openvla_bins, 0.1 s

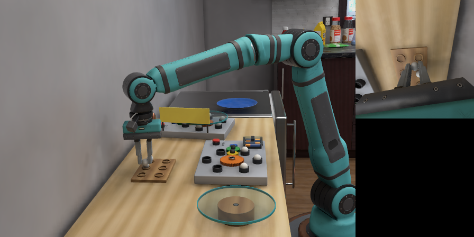R -101 125 1284, 6 96 28, -100 5 3, 19. Camera 1392, -6 -96 -28

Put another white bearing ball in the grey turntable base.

146 124 133 128 121 126 1
